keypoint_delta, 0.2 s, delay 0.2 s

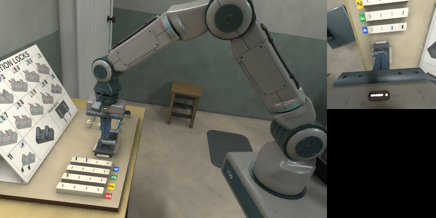R -124 469 661, 0 100 0, -100 0 2, 0. Base. Camera 1390, 7 47 88, 99 -14 0

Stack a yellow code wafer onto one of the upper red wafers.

R500502500495500500504500500
